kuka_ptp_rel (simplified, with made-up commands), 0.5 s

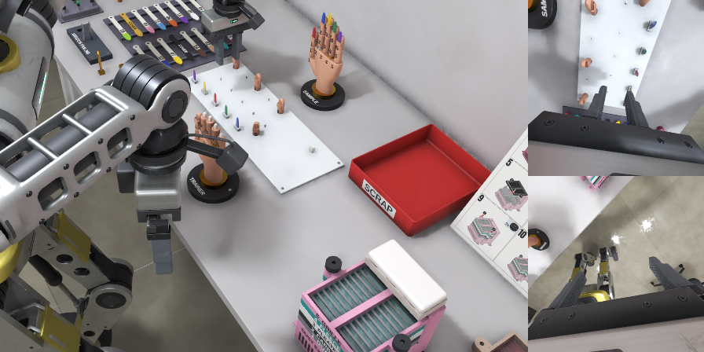R joints -6 123 37 121 -48 95 -135, 296 -274 1157, 0 0 -100, 0 -100 0, 110. L joints 106 73 -117 96 -86 79 -42, 421 418 916, 0 0 -100, -89 -46 0, 32. Torso joints 407. Base. Camera 334 -767 1758, 11 68 -72, 99 -10 6

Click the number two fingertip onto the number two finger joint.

R: PTP_REL {A1 0.00, A2 -0.11, A3 -0.07, A4 0.17, A5 -0.11, A6 -0.09, A7 0.06}
L: PTP_REL {A1 -6.05, A2 -4.10, A3 -2.03, A4 -22.59, A5 6.02, A6 -5.70, A7 -19.42}
SET_torso({t1 1.0})
